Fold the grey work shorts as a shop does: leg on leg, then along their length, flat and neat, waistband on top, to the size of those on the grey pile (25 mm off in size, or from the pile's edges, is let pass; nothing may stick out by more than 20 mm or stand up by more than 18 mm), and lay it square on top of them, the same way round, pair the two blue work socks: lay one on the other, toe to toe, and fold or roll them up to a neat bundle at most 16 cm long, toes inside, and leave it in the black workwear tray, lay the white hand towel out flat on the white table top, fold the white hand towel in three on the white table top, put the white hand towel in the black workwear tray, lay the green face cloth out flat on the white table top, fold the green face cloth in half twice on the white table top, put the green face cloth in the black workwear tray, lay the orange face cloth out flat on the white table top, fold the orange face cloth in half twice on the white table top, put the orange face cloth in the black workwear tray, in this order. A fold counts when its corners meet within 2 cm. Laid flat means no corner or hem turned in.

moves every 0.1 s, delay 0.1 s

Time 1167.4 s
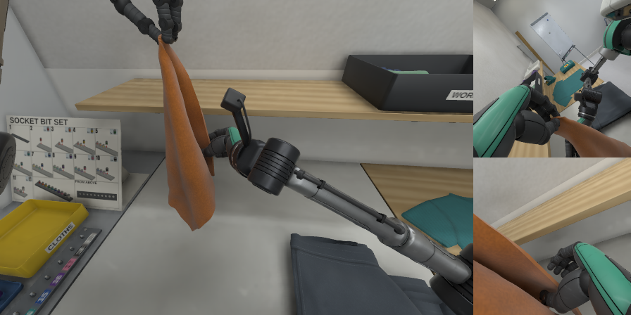C535 R476557347415542532536500593036t515522625i521573625m504572625r487573622l473575610e580573279 L471501333535594494408535515000t517455622i522443625m504448624r487450622l472447609e409533301 E508528

L500486500
L500491499
hold
hold
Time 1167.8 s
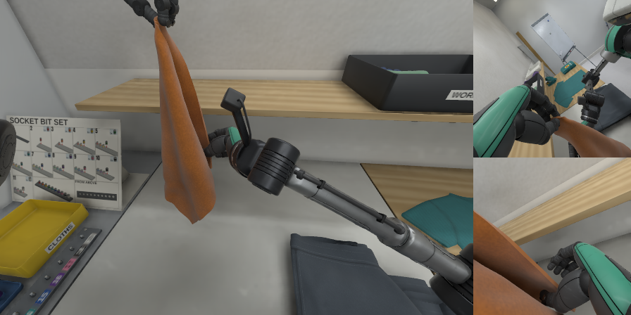C535 R476557347415542532536500593036t515522625i521573625m504572625r487573622l473575610e580573279 L471497333535594494408535515000t517455622i522443625m504448624r487450622l472447609e411529302 E508528

hold
hold
hold
hold
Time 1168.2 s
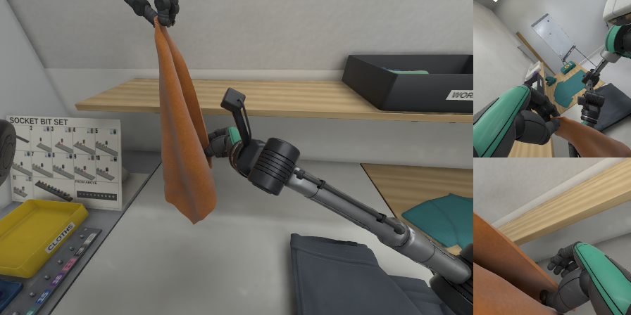C535 R476557347415542532536500593036t515522625i521573625m504572625r487573622l473575610e580573279 L471497333535594495408535515000t517455622i522443625m504448624r487450622l472447609e411529302 E508528

hold
hold
hold
hold
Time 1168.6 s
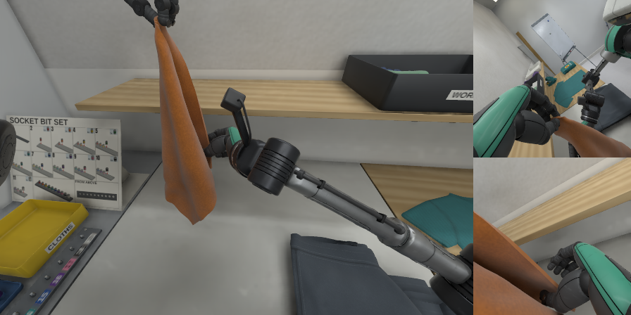C535 R476557347415542532536500593036t515522625i521573625m504572625r487573622l473575610e580573279 L471497333535594495408535515000t517455622i522443625m504448624r487450622l472447609e411529302 E508528

hold
hold
R502501498t500501500i500499500m500499500r500499500l500499500
R505501497t500502500i500498500m500498500r500498500
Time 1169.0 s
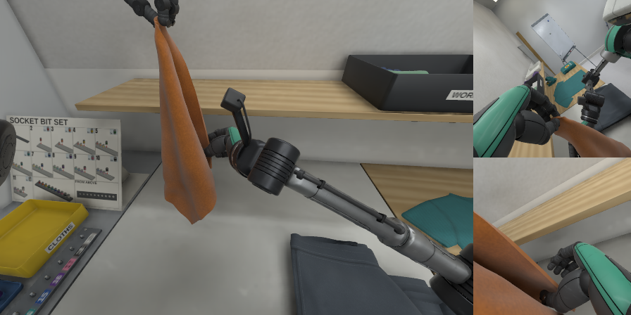C535 R476557347415542532536500593036t515522625i521572625m504572625r487573622l473575610e580573279 L471497333535594495408535515000t517455622i522443625m504448624r487450622l472447609e411529302 E508528

R506501496t501505499m500499500r500494500l500494500
R505502496t500502500m500498500r500498500l500499500
R505502497t500503500r500495500l500495500
R505501497t500507499i500497500m500498500l500496500e506498498
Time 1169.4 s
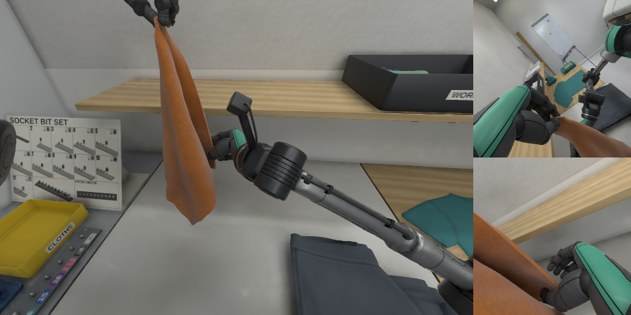C535 R478558346415542532536500593031t515525624i521571625m504570625r487569622l473572610e582574277 L471497333535594495408535515000t517455622i522443625m504448624r487450622l472447609e411529302 E508528

R503501497t500502500i500496500m500497500r500499500l500498500e505497499
R500500498t500506499r500498500l500497500
R499500498t500499501i500499500m500498500
Rt500503500i500496500m500495500r500496500l500496500
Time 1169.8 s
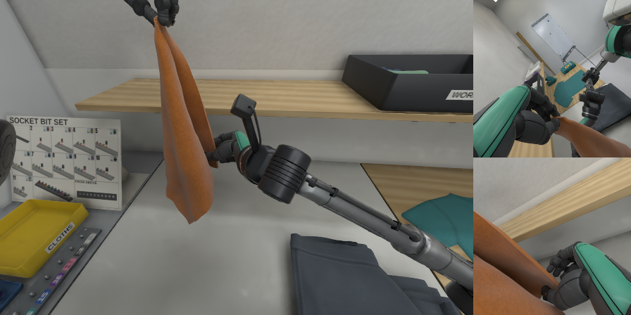C535 R479558345415542532536500593022t515530624i521567625m504567625r487566622l473568610e584573276 L471497333535594495408535515000t517455622i522443625m504448624r487450622l472447609e411529302 E508528

R500500498i500496500m500495500
Rt500504500i500495500m500495500r500495500l500496500
R500499499i500495500m500495500
R499499499t500502500i500498500m500499500r500495500l500495500
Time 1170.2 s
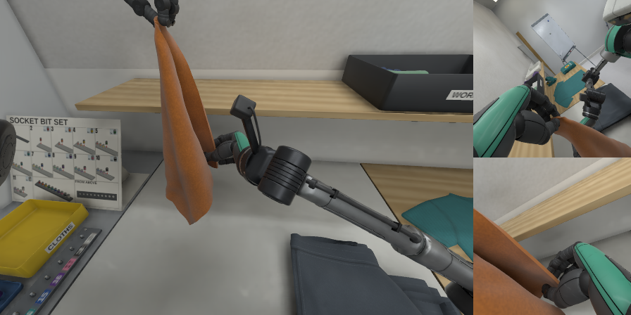C535 R479559344415542532536500593015t515532624i521562625m504562625r487561622l473564610e584573276 L471497333535594495408535515000t517455622i522443625m504448624r487450622l472447609e411529302 E508528

Rt501511497i500494499m500496499r500495500l500495500
R500500499t500503500i500497500m500497500r500499500l500498500
Rt500506498i500496499m500497499r500497500l500497500
Rt499496501i500500501m500499500r500501500l500501500
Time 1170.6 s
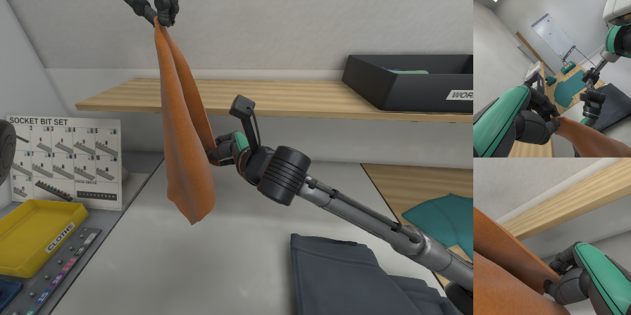C535 R479558344415542532536500593004t516538623i521558625m504558625r487557622l473559610e584573276 L471497333535594495408535515000t517455622i522443625m504448624r487450622l472447609e411529302 E508528

Rt500502500i500498500m500499500r500497500l500497500
Rt501507498i500495498m500498499r500497500l500496499
Rt501512496i500493497m500496499r500496500
Rr500497500l500497500
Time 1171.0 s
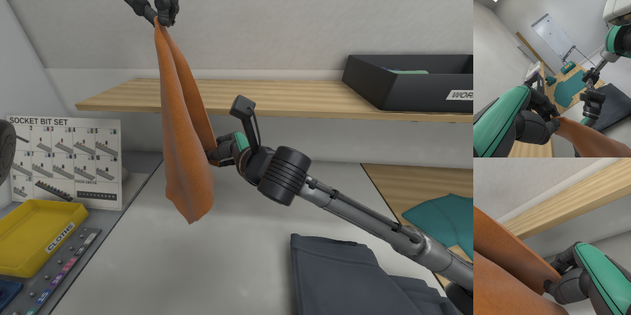C535 R479558344415542532536500593002t516540623i521556625m504556625r487554622l472556609e584573276 L471497333535594495408535515000t517455622i522443625m504448624r487450622l472447609e411529302 E508528

Rt501512496i500493498m500497499
Rt502515494i499491497m500496498
Rt502519492i499488496m500495498
Rt503519491i499487495r500499500
Rt503519491m501495498l500499500
Rt503520492i499487495m501494498
hold
Rr500499500
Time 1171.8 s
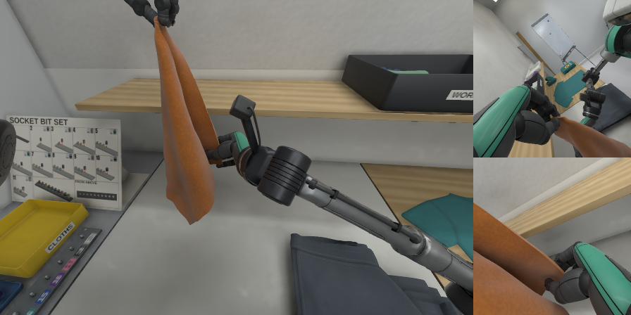C535 R479558344415542532536500593000t515543622i521556625m504555625r487551622l472553610e584573276 L471497333535594495408535515000t517455622i522443625m504448624r487450622l472447609e411529302 E508528

Rt503520491i499485494m500493497l500499500
Rr500498500
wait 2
Rl500499500
hold
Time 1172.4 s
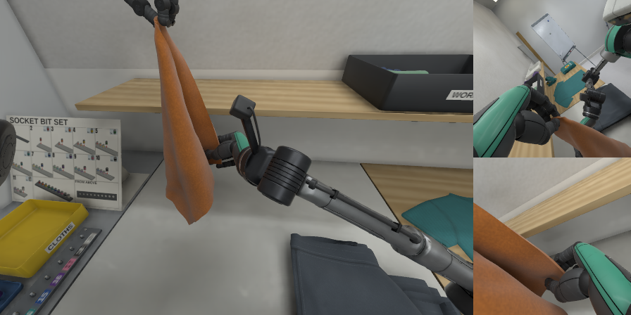C535 R479558344415542532536500593000t515543623i523555625m504555625r487549622l472552610e584573276 L471497333535594495408535515000t517455622i522443625m504448624r487450622l472447609e411529302 E508528

hold
hold
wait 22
R504500498500500496500 L498503500500499499500
R508501497501500492500 L495507500500498498500
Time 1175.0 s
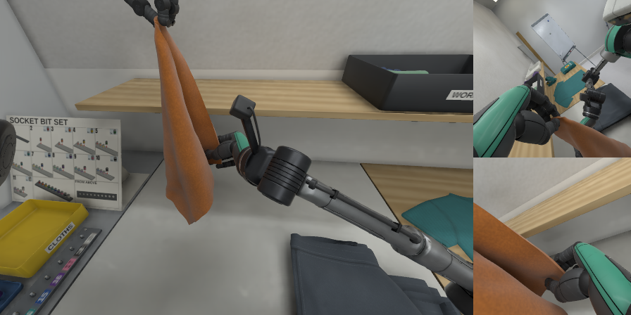C535 R479558344415542532536500593000t515543623i523555625m504555625r487549622l472551610e584573276 L471497333535594495408535515000t517455622i522443625m504448624r487450622l472447609e411529302 E508528

R510501496501499491500 L493508499499499497500
R510501495501499490500 L494508499499499497500
R510500496501499490500 L494509499500499498500
R510501496501499491500 L494509499500499498500
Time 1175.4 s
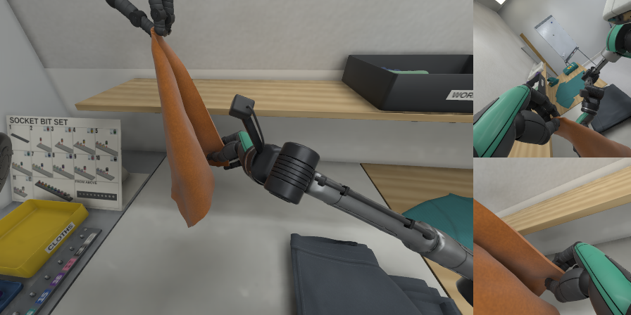C535 R483559342421552533535494594000t515543623i523555625m504555625r487549622l472551610e587570277 L469500333539592495409539512000t517455622i522443625m504447624r487450622l472447609e407534300 E508528

R510500496502499491500 L494509499500499498500
R511499495502499490500 L493510500500499498500
R511499495501500490500 L493510500500499498500
R510499496501500491500 L493510500499498498500
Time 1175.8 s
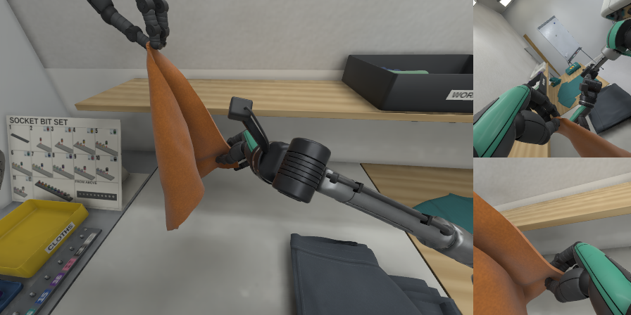C535 R488560341429562533532487594000t515543623i523555625m504555625r487549622l472551610e590566277 L466505333541591496410542511000t517455622i522443625m504447624r487450622l472447609e403539298 E508528

R510499496501499491500e507488500 L493511500499498498500
R511499495501499490500e508487500 L493511500500499498500
R511498495501499490500 L494511500500499498500
R510498495501499491500 L494513500500499498500
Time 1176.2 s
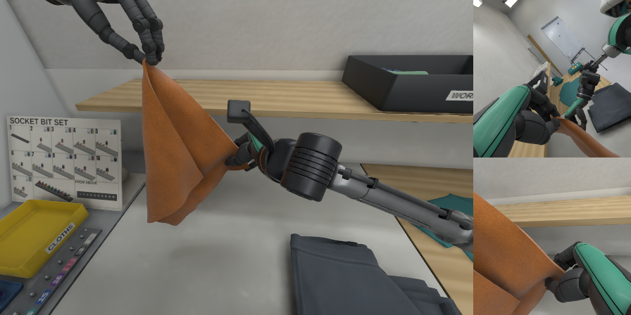C535 R493560339438571534529481594000t515543623i523555625m504555625r487549622l472551610e593562277 L463510333544589496411545508000t517455622i522443625m504447624r487450622l472447609e399544295 E508528

R510496495501499491500 L493513500500499498500
R510497495501500490500 L493513500500499498500
R510497495501499490500 L494513500499499498500e489509489
R510496495501499490500 L494513500499499498500
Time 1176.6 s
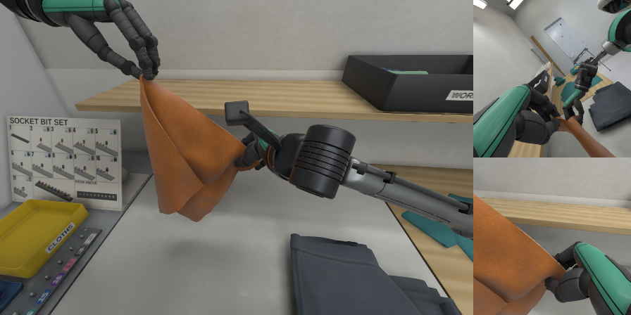C535 R498559337449579535525475594000t515543623i523555625m504555625r487549622l472551610e595558277 L460515334547588497412547507000t517455622i522443625m504447624r487450622l472447609e396549292 E508528

R509495495501499491500 L494513500500499497500
R508495495502499491500 L495514500500499497500
R508496495502500490500 L496515500500499498500
R508496495501500490500 L496515500500499498500
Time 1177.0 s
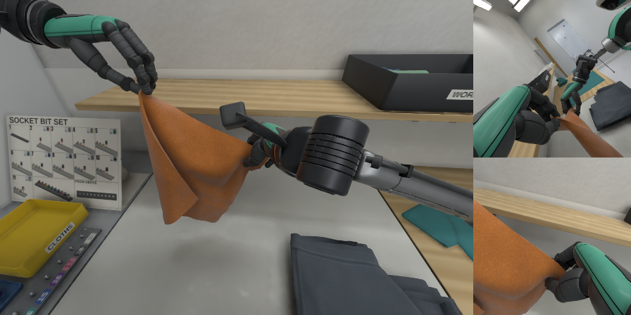C535 R503558335460584536520470593000t515543623i523555625m504555625r487549622l472551610e596554277 L458521334551586498414551505000t517455622i522443625m504447624r487450622l472447609e392553287 E508528

R507495495501499491500e502487501 L496515500500499498500
R507495495501499491500 L496515500500499498500
R507495495501499490500 L497515500499498498500
R506496495501499490500 L498515500499499498500
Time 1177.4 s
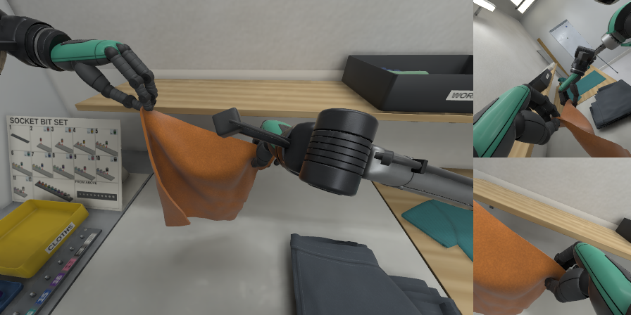C535 R506556333472589537515466593000t515543623i523555625m504555625r487549622l472551610e597549278 L456528334554584499416554503000t517455622i522443625m504447624r487450622l472447609e389557282 E508528

R505495495501500491500 L498514500500499498500
R505496495501500491500 L498515500500499498500
R505496495501499490500 L498515500500499498500
R505496495501499490500 L499514499500499498500
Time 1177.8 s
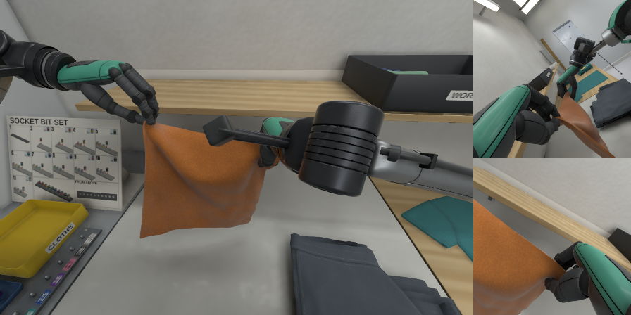C535 R509555331485591539509462592000t515543623i523555625m504555625r487549622l472551610e596546279 L455535334556583499417556501000t517455622i522443625m504447624r487450622l472447609e387561278 E508528

R504496496501499491500 L500513499500499498500
R503497496501499491500 L500513499500498498500
R503497496501499490500 L501514499500498498500
R503497495501500490500 L501514499499499498500
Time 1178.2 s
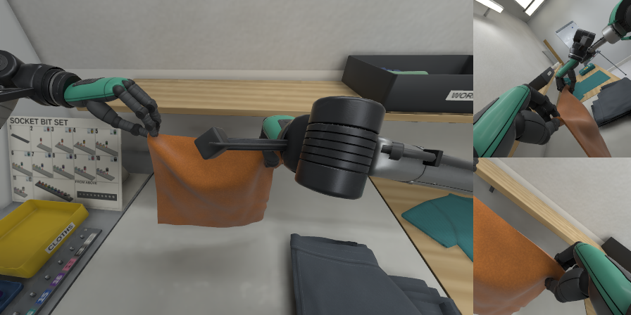C535 R512553329497592540502460592000t515543623i523555625m504555625r487549622l472551610e595542280 L455541334559581501419559500000t517455622i522443625m504447624r487450622l472447609e385564273 E508528

R503497496502500491500 L500513500499499498500
R502498496502499491500 L500512500500499498500
L501508499e498503494
R500499499 L501502499500500499500e498499497
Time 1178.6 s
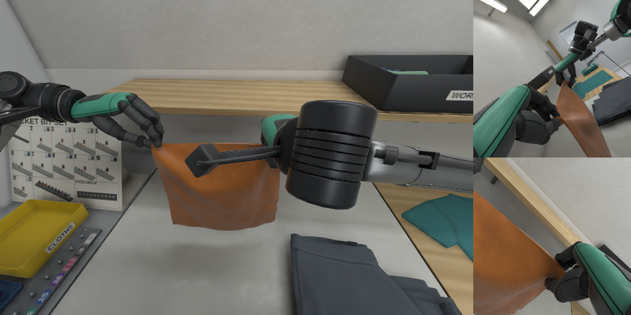C535 R513552327510590542496458591000t515543623i523555625m504555625r487549622l472551610e593539282 L455547334561579501421561498000t517455622i522443625m504447624r487450622l472447609e385568270 E508528

R501499500
hold
L500500500
hold
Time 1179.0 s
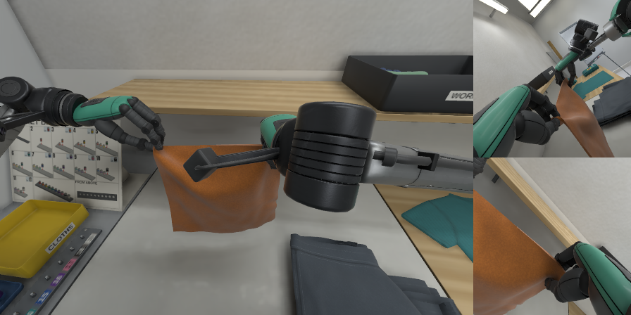C535 R514552327511590542495458591000t515543623i523555625m504555625r487549622l472551610e593539282 L456547334562578501422562498000t517455622i522443625m504447624r487450622l472447609e384568269 E508528

hold
L500500500
hold
hold
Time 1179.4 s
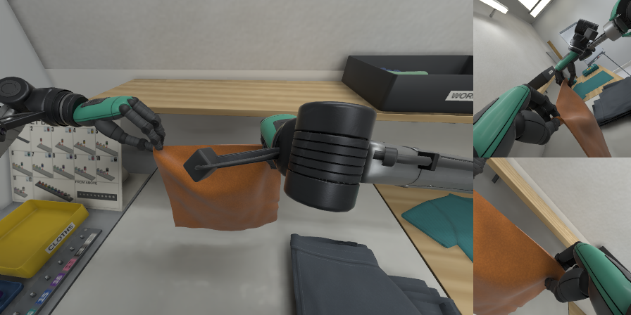C535 R514552327511590542495458591000t515543623i523555625m504555625r487549622l472551610e593539282 L456547334562578501422562498000t517455622i522443625m504447624r487450622l472447609e384568269 E508528

hold
hold
hold
hold
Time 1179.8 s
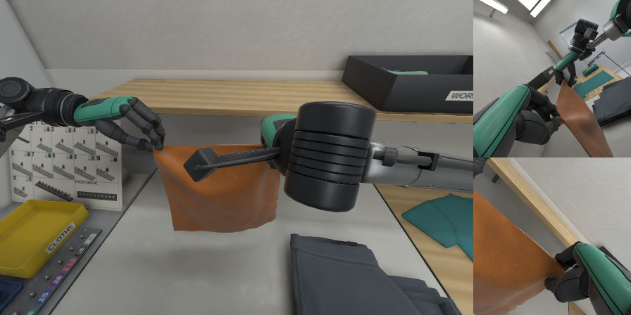C535 R514552327511590542495458591000t515543623i523555625m504555625r487549622l472551610e593539282 L456547334562578501422562498000t517455622i522443625m504447624r487450622l472447609e384568269 E508528

hold
hold
hold
hold
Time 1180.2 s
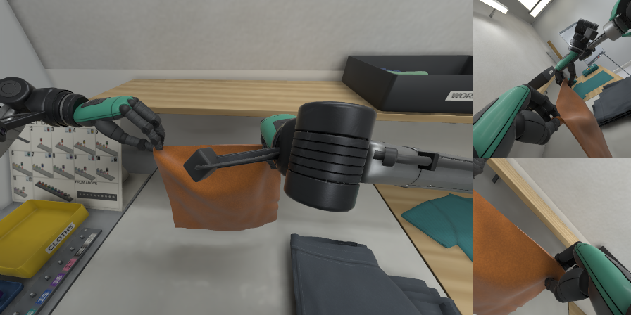C535 R514552327511590542495458591000t515543623i523555625m504555625r487549622l472551610e593539282 L456547334562578501422562498000t517455622i522443625m504447624r487450622l472447609e384568269 E508528

R497508495 L495508495500499500500
R493517490500499501500e498505501 L489516491
R492520488500499502500 L487518489501498501500
R493519490 L488518490501498501500
